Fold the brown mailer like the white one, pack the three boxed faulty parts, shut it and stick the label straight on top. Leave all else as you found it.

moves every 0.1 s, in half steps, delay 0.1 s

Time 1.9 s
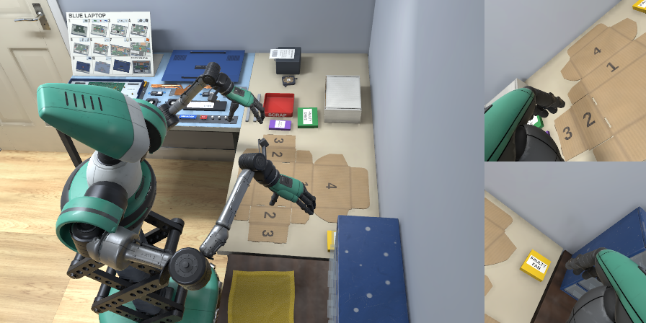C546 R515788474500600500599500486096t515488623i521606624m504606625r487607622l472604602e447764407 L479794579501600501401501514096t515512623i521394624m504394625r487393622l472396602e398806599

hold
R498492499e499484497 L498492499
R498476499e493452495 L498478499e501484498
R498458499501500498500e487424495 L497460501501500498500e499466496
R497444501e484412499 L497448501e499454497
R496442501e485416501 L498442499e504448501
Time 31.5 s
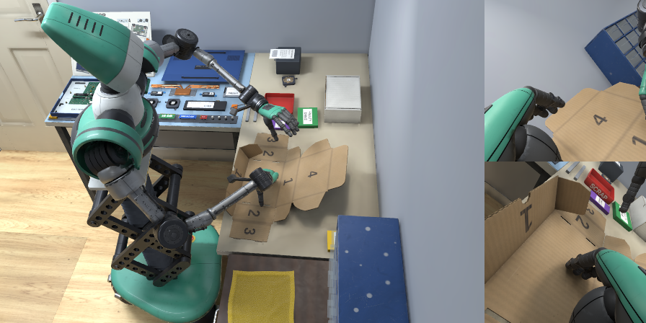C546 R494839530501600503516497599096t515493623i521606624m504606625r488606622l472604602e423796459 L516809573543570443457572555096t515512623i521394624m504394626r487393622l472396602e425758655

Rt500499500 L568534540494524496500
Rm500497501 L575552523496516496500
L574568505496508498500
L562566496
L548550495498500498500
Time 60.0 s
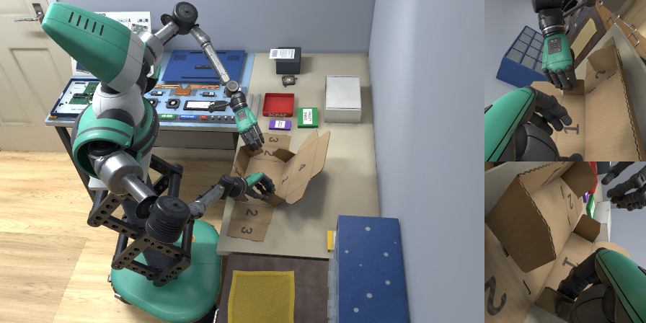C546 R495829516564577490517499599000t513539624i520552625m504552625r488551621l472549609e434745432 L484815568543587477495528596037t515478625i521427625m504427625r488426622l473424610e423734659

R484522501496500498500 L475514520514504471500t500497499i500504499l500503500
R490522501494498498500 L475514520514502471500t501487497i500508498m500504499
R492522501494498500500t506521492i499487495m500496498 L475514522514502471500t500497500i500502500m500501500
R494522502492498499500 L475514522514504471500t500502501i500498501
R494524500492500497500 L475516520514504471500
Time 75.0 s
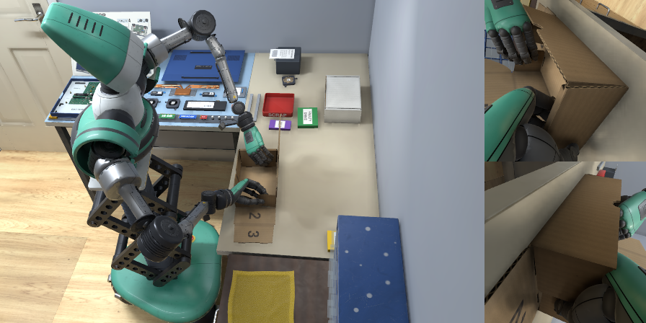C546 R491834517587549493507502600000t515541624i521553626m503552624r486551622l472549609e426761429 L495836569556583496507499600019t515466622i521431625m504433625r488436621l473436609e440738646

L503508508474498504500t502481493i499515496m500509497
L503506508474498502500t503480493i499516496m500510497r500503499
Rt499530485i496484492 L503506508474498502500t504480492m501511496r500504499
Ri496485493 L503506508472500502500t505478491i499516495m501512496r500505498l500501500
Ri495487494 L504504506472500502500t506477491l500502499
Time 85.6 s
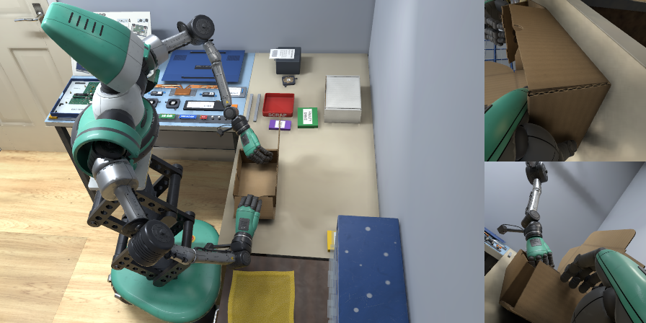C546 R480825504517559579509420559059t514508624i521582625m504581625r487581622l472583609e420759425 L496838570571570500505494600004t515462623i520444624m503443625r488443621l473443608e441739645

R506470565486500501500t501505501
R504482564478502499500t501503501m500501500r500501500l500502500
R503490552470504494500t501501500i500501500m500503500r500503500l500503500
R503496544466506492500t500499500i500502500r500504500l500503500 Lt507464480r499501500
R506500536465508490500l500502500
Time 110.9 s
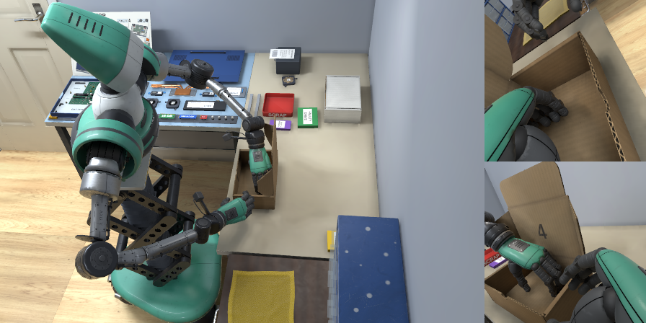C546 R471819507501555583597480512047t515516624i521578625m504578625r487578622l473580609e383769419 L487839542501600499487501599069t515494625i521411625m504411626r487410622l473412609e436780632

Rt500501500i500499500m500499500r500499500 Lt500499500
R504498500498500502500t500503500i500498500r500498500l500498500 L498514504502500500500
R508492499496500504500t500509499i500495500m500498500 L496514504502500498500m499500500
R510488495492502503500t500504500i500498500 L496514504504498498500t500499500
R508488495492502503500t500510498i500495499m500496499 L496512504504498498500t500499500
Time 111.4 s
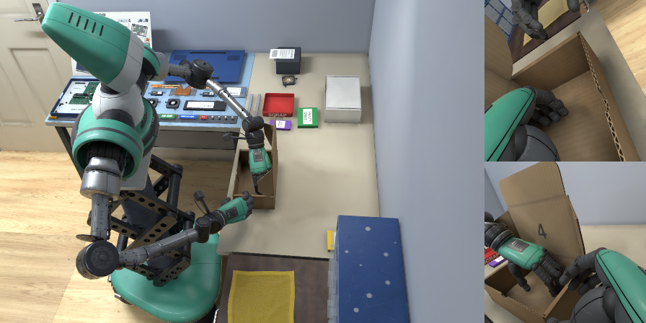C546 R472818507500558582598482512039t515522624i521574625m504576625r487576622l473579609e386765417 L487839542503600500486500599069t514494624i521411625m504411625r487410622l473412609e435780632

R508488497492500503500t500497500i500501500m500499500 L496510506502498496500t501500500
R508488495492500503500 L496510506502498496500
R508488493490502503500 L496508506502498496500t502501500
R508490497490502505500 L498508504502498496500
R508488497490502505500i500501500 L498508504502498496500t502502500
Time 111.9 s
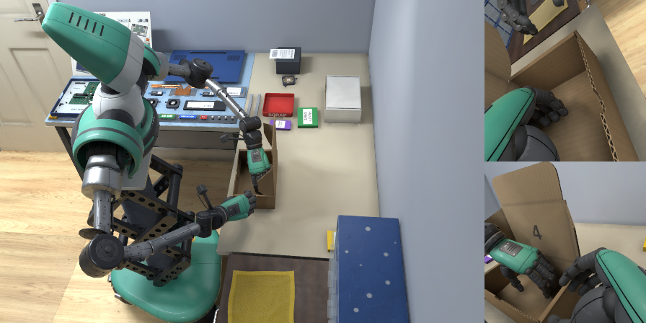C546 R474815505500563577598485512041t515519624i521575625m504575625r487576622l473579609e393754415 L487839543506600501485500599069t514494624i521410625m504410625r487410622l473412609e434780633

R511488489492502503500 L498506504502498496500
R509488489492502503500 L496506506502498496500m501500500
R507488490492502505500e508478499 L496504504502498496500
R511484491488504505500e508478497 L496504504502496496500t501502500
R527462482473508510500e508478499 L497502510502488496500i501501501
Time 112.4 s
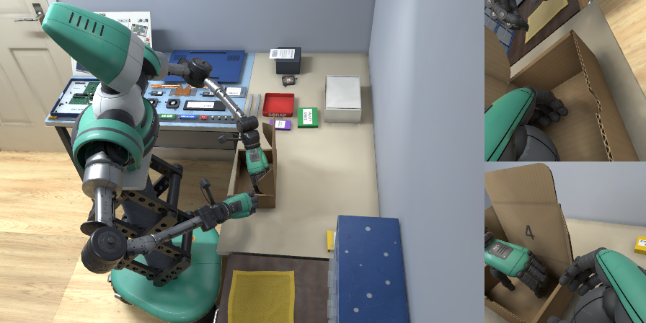C546 R476811503498570572599490512041t515519624i521575625m504575625r487576622l473579609e395747414 L486839543510599502483500599071t516496624i521410625m504411626r487410622l473412609e433779635

R544442469457510517500 L497500520502480496500t499500500i501502501
R558424466447512519500 L498498526500472498500
R560422478447508519500 L498500528500470502500
R566426502447502517500 L500500530500468504500
R572432529449496515500 L500500530500468506500i499500500
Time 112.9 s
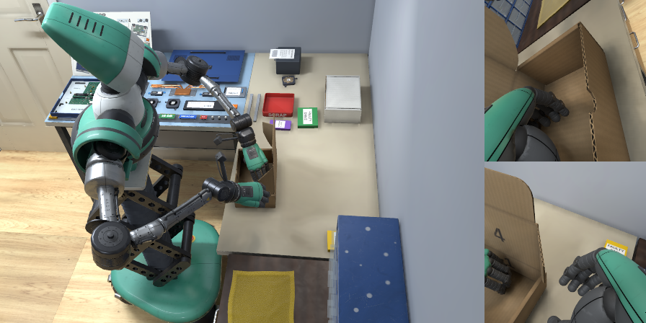C546 R487797496491590542600508505041t515519624i521575625m504575625r487576622l473578609e408747417 L486839548510599504464500593070t515496624i522411626m504411626r487410622l473412609e428780640

R577436545451494513500 L500498528498468506500i499500499
R575438553453494509500e643490591 L500500526498472504500
R549456573465496488500e603486579 L501506518500482502500
R522476596478498463500e563496556 L499512508i500499500
R503492606489498449500 L498516504
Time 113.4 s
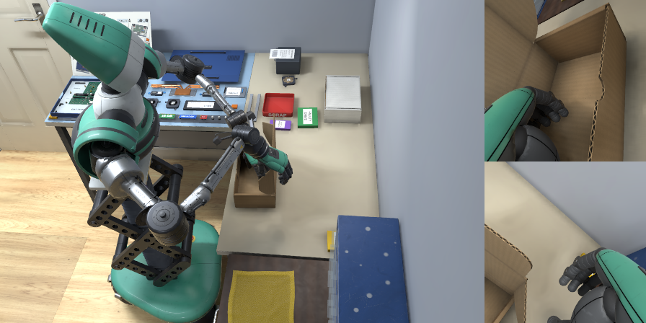C546 R504783511494600504600506503041t515519624i521575625m504575625r487576622l473578609e437747435 L486839554506600503444501583070t515496624i521411625m505411625r487410622l473412609e424781643

R501494604493498447500 L498522504m499500500
R502498570498498466500 Lt501500500
R504500532 L498524504502500502500
R504502504500500498500
hold
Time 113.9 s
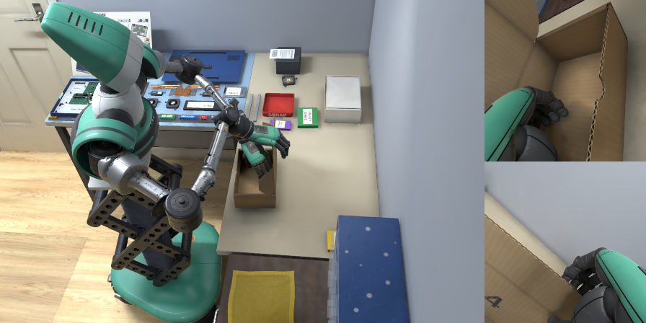C546 R505782525519598501598481504042t515519624i521575625m504575625r487576622l473578609e443750443 L486839554507600503444501583070t514496624i521412625m504411625r487410622l473412609e424781642

R502502498 Li500499501
L498522506t502499501i500498501
Lt502498501
R504502500
R506502498
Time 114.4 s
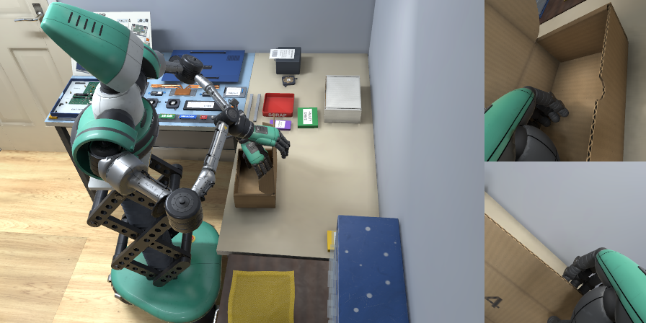C546 R504782525519598501598481504042t515519624i521575625m504575625r487576622l473578609e443750443 L486839554507600503444501583070t514496624i521411626m504411625r487410622l473412609e424781643

hold
Lt501497500m500501500l500497500
Lt501492500i500502500m500502500
Lt501487500i500504500m500504500
R510508505501498488500 Li500505500m500503500
R521522513502496462500 Lt501491500i500504500m500501500
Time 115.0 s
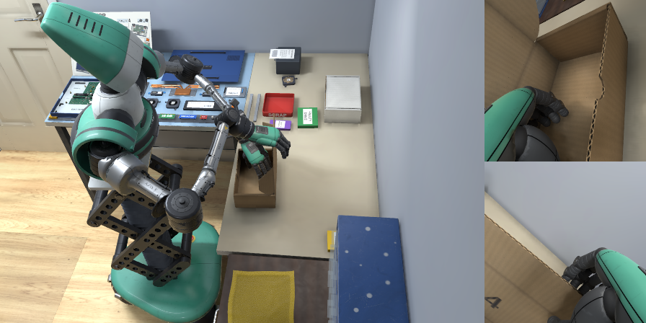C546 R505782525522598501597478504042t515519624i521575625m504575625r487576622l473578609e443751442 L486839554506600503444501583068t514495624i521411626m504414625r487410622l473409608e424781643

R527532518504496442500 Lt501494500m500499500
R525528514504496434500e484542495 Lt501495500i500503500m500498500
R520520507504498432500e484542497 Lt501496500i500502500
R512512503504498432500e482544499 Lt501497500m500498500
R510512501506500432500t500500501e484548505 Li500501500
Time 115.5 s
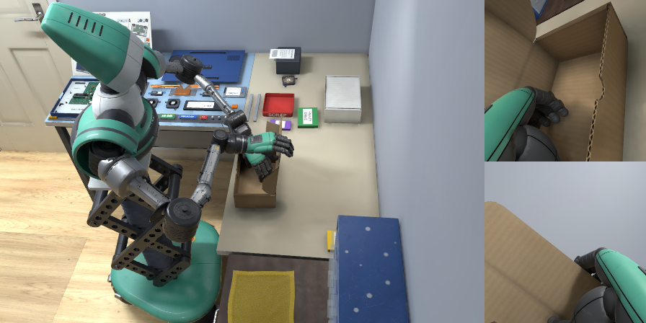C546 R512786528574567505567426505044t515517624i521577625m504575625r487576622l473578609e439761441 L486839554506600503443501582069t514496624i521411625m504412625r487410622l473409608e424781643

R516520497506500432500i500499500e489550515 Lt501498500
R528538498504500436500e498550530
R544554495504500444500i500497500 Lt501499501
R548560495503498454500t502499500i500496500
R540556497502498468500t502497500i500495500
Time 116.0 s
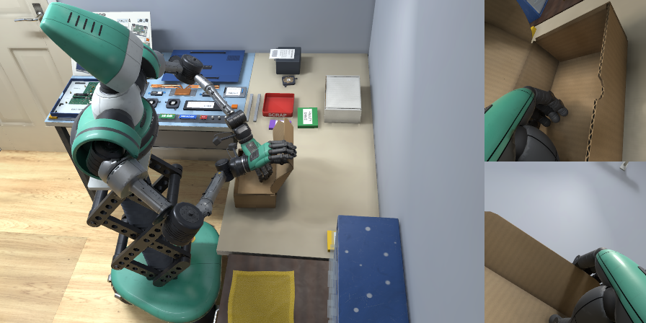C546 R520793527596528507528404501038t514523624i521578626m504575625r487576622l473578609e438773449 L486839554506600504443501582070t514496624i521411625m504412625r487410622l473409608e424781642

R526548498501498482500t502494501
R514542499501500492500t502491501
R502540500t501489501i500497499
R494536500t500488501
R488532499500500506500t499488501
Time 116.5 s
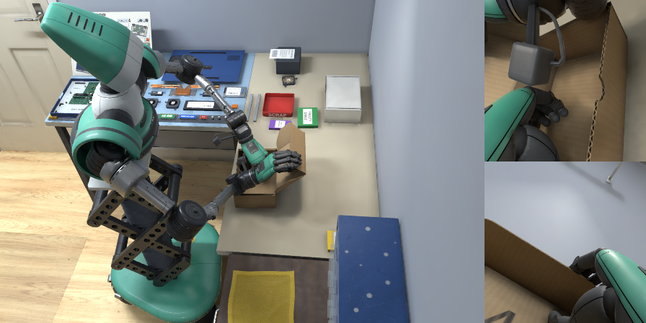C546 R522801527598520508520402501037t517523624i521575625m504575625r487576622l473578609e439778454 L486839554506600504443500582070t514496624i521411625m504411625r487410622l473409608e425781642

R482534501497500510500t499488501
R480538501497500512500t498487501i499498500e496504496
R482534501497500510500t498487501
R486526501497500510500t498486501
R496514500t498486501i500495500l500499500
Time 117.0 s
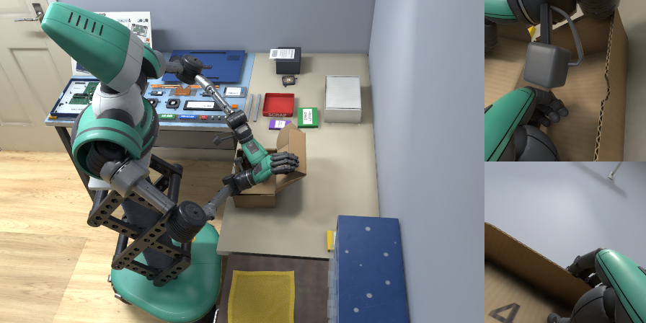C546 R519803527597525507525403501041t516521624i520577625m504577626r487577622l473578609e438778453 L486839554506600504444500583070t514496624i521411625m504411625r487410622l473409608e425781642

R506496498498500506500t497486501
R518474497498500506500r501499499
R518468497499500510500t498494500r500498500l500499500
R508466499499500514500t499511499i500496499m500498499r500494500l500494500
R494460502499500522500t501522497i500493499m500497499
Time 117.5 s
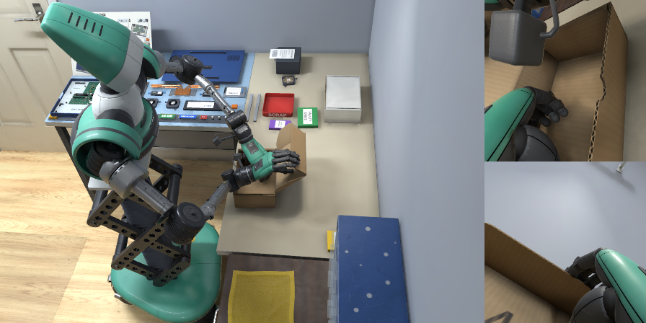C546 R520797527594534507534406502045t515514625i521573625m504575625r487573622l473575609e438774449 L486839554506600504443500583070t514496624i521411625m504411625r487410622l473409608e424781642

R482448501496502534500t502526496i500492498m500496499e498460466
R474438498496500538500t501515497i500495499e497450460
R467436488498500538500t500491502i500507501m500503501r500505500l500506500e491450455
R462436474498500536500t499485503e483448451
R454430459498500538500t499486502i500507501e473440444
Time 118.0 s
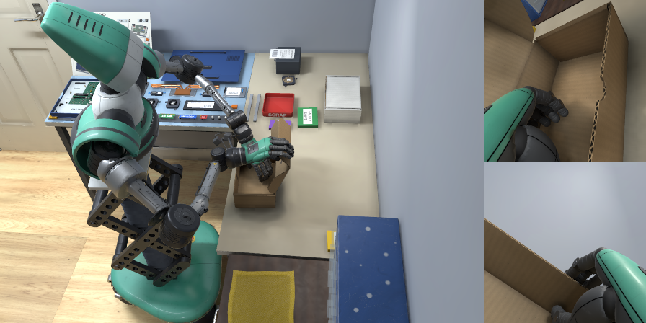C546 R510782524578562506562422504039t515521625i521575625m504575625r487575622l473577609e436762439 L486839554506600504444500583070t514496624i521411625m504411625r487410622l473409608e425781642

R458438463498500532500t500495500
R477466481499500518500
R496492496
hold
hold
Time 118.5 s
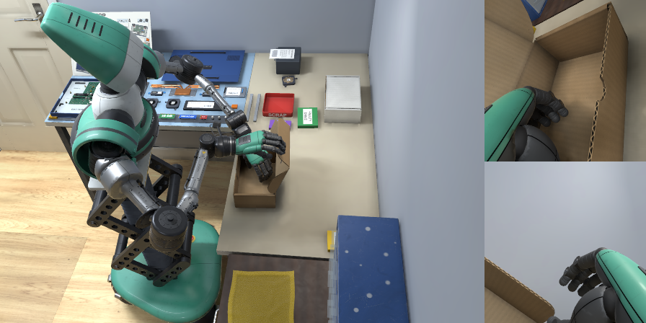C546 R505775520571571506570429505042t515518624i521575625m504576625r487575622l473578609e432755432 L486839554506600504444500583070t514496624i521411625m504411625r487410622l473409608e425781642

hold
R494514472503494522500t500498500i500502500m500502500r500502500l500502500 L494478506502498500500
R486526443505486542500t500495500i500505500m500505500r500505500l500505500 L487432509500494502500t501494500i500502501m500503500r500508500l500506501
R477528426509484551500r500505500 L483400515494486508500t501482499i500509500m500507499l500507501e496462534
R472526428509484553500 L472406526489478515500t501476498i500512500m500508499r500506500l499504500e487458541
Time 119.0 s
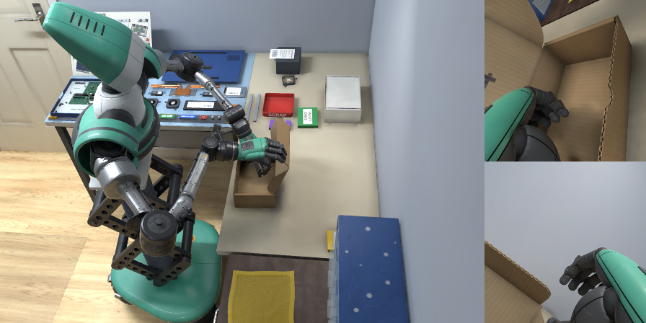C546 R502781509548587514587451509051t515514624i521580625m504580625r487580622l473583609e422750424 L483826557502600502438500578054t515485624i521416625m504416625r487417622l473415609e424777646

R472528430509484553500 L471428542489476515500t501490500i500503501m500501500r500497501l499497499
R476530432511484553500 L474452556491478511500t500516502i500489502m500488501r500486501l499489497
R476532432511484553500 L477470575498478506500t500531501i500477500m500480501r500484500l500487496
R484532437509486551500t500498500i500502500m500502500r500502500l500502500 L476480593502478500500t499529499m500483500r500486499l500487495
R517532451500494532500t500492500i500508500m500507500r500508500l499507500 L475482605506478496500i500490498r500491499
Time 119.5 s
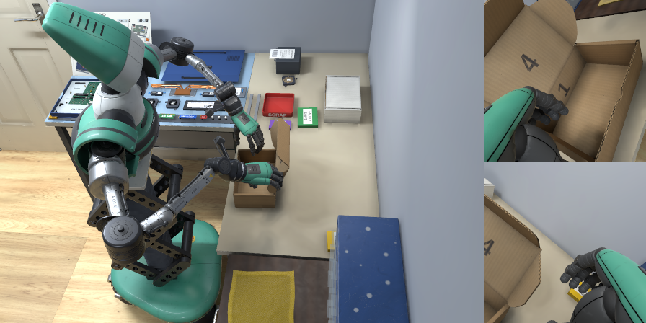C546 R495789492504597524598491519054t515513624i521581625m504581625r487582622l473584609e407743416 L476815575497600497423500564091t515505625i521399626m504399626r487400622l472400605e412765660

R556536467491504513500t500487500i500513500m500513500r500513500l500509499e545504517 L481484605506478496500i500497499
R577540479486510503500t500483500i500516500m500516500r500515500l500511497e562508526 L518492589506476498500
R585538479484512501500r500512500l500509496e564510530 L561498574506476498500
R585540479484514499500e564514534 L590504562506476498500
R588540477484514499500i500502500 L601502556506478496500
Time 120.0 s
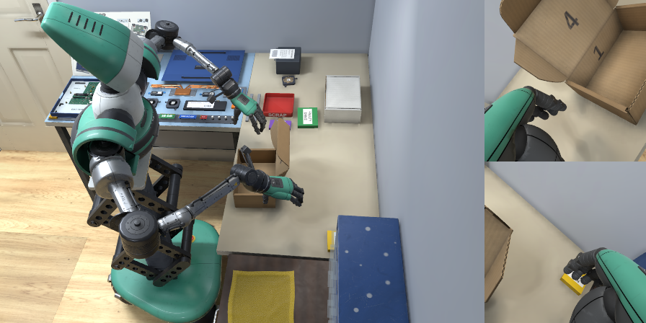C546 R515799485503599513599496511089t515495624i521598625m504598625r487599622l473596607e421745422 L487814596500600502411499546095t515509624i521400626m504398625r487397622l472398603e405756665

R586540477482514499500 L599504556508478497500
R583538479482514499500 L599502556508476497500
R583538481482512497500 L599504556506476496500
R585538479484512497500 L599502556506476494500
R585540479484514497500e560512564 L599502556506476494500
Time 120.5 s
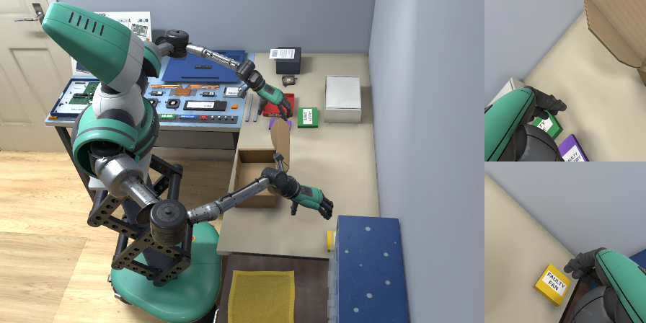C546 R535807480504600499600496501089t515494624i521599625m504598625r487600622l473596607e437749435 L510814609501600507404499528095t515509624i521400626m504398625r487397622l472398603e415763659

R585540479482514499500 L599504556508476495500
R585538479482512497500 L601504556508476495500e557512459
R579544481484512497500 L597508554508478495500e559506456
R551562487490508497500 L585526547506482496500
R520576497 L568546536504488496500
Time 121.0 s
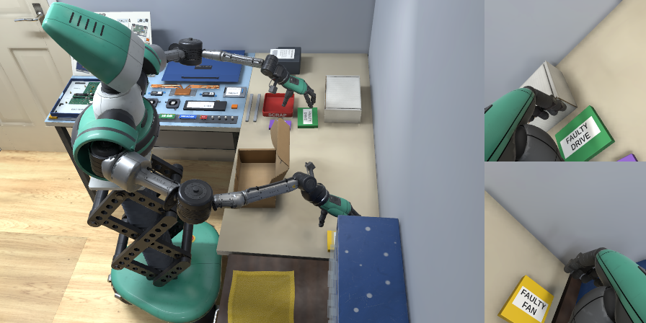C546 R555821474503599487600496491089t515494624i521599625m504599625r487600622l473596607e450754455 L537818625502599513400501508095t515509624i521400626m504398625r487397622l472398603e430767648

R500558500 L539538520
hold
R498500500 L500500500502500498500
hold
R500506502t500501500r500499500 L500508498
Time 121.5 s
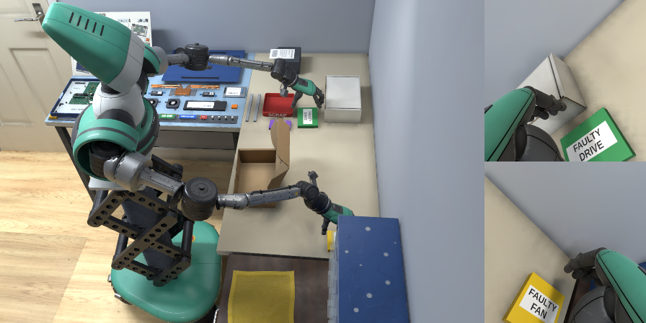C546 R555826474504599486599495491089t515494624i521599625m504598625r487600622l473596607e450757458 L540821626503599514400502506095t515509624i521400626m504398625r487397622l472398603e433768644

R504532502i500499500 L506548496
R504558502 L510588497
R502566502 L508598497
R500554502 L504580498
R500530500 L500546500
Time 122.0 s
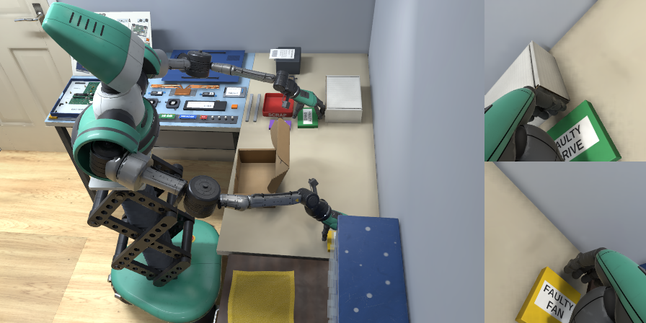C546 R556839475504599487600495491088t515495624i521598625m504598625r487599622l473596607e451763465 L542840626503599514400502506096t514510624i521400626m503398625r487397622l472398603e435774638

hold
R498506498 Lt501499500i501496499
R500506498
Rt500503500i500498500m500498500r500498500l499497502 Lt501496500i501499499m500503500r500502500
R502504498t500505500i500495500m500495500r500496500l499495502 L498506502t501492501i500502500m500505500r500505500l500501501
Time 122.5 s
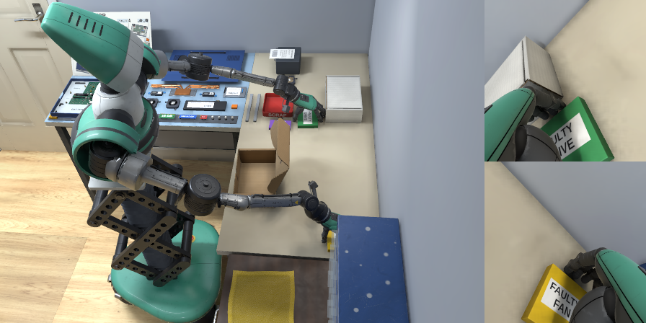C546 R556839475504599487600495491087t515496624i521597626m504598625r487598622l473595607e451764467 L542840626503599514400502506096t514510623i521398625m504398625r487397622l472398603e435775637

R502500498 L498502502i500504500
Rt500506500i500496500m500495500r500496500l500496501 Lt501491501i500506500m500506500r500505500l500502501
Rt500507501i500496500m500495500r500496500l500493501 Lt501491501i500506500m500505500r500505500l500504502
Rt500507500i500496500m500495500r500496500l500493501 Li500506500m500505500r500505500l500505502
Ri500496500m500495500r500496500l500494500 Lt501492500i500507500m500505500r500505500l500505502
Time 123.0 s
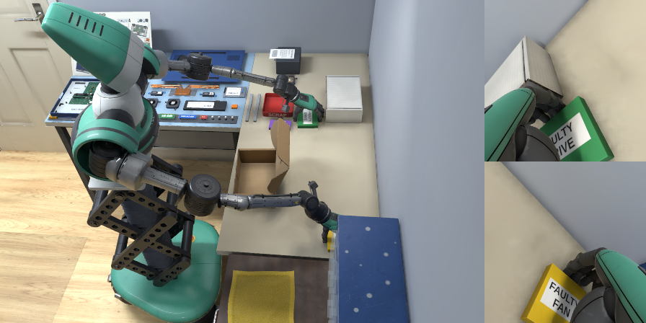C546 R556839474504599486600495491075t515500624i521590626m504590625r487592622l472585609e451764466 L541840626503599514400502506085t514504624i521403625m504405625r487405622l472404606e435774637

Rt500506500i500496500m500495500r500496500l500496500 Li500507500m500505500r500505500l500505502
Rt500504501i500499500m500499500r500494500l500503500 Lt501497500i500507500m501500500r500501500l500506501
Rt500510501i500497500m500499500 Li500508501r500499500l499505501
Rt501516501i500494501m500498500r500499500 Lt500495501i500504501m500501500r500501500l499501500
Rt501518500i500494500m500497499 Lt501488501i500506501m500503500
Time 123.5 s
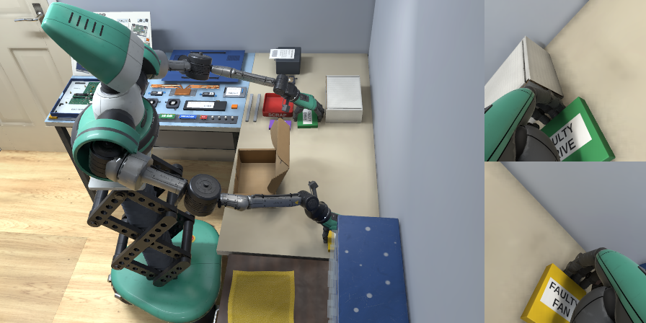C546 R556839474504599486600495491071t515503624i521589626m504589625r487589622l472587609e451764466 L542840626503599514400502506081t514503624i521408625m504407625r487407622l473416611e435774637

Ri500493500m500496499r500499500 L500504500t501482501i500509501m500505500
L500502500t501480501i500510501r500502500
Rt500516500
hold
Lr500503500
hold
R502498500 L498498502
R502484500 L498474502
R500464500 L496442500
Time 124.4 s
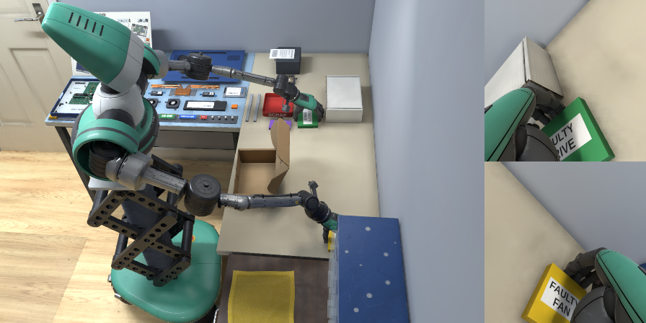C546 R556839474504599486600495491071t515503624i521588625m504589625r487589622l472587609e451763465 L541840626503599514400502506079t515501624i521408625m504407625r487407621l473416611e435774638

R492444499e497466458 L488408493
R482434499e491460445 L473398486500504500500
R476428500 L444422470500520500500e460470556
R468434502 L415460455500538500500e442476564
R452450505500490500500 L399484446498548502500
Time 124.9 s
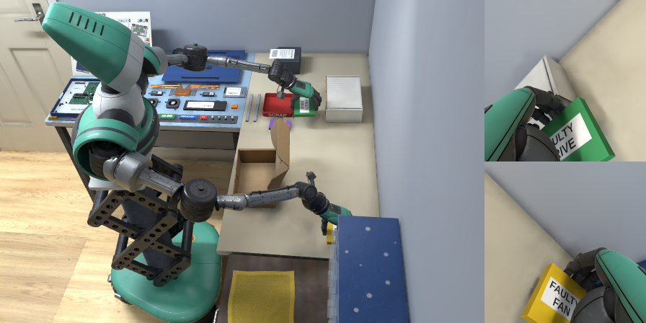C546 R552824475504599486599495491071t515503624i521589625m504589625r487589622l472587609e448754452 L533820621505599514401502515079t515501624i521408625m504407625r487407621l473415610e426767650

R431474508500482502500 L395490443498550502500
R419486507500476502500 L396486441500550502500
R417490507502476502500 L396486439500550502500
R419490507502474502500 L397486441498550502500
R421490509502474502500e447484447 L397488443498550502500
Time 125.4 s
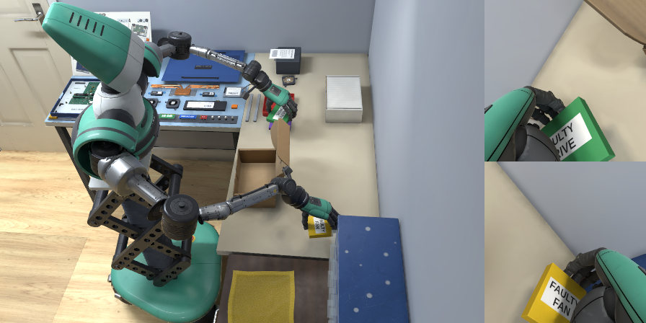C546 R532817477507599487599495511071t515503624i521589625m504589625r487589622l472587609e435751434 L505817605510599511419502559079t515501624i521408625m504407625r487407621l473415610e412761662

R421490509500476500500e449482453 L397488443498550502500
R419490509500476500500 L395488443500550502500
R419490509500474502500 L395488441500550500500t499482501
R421488509502474502500 L402488438498550500500
R421490511502474502500 L429492425498550502500
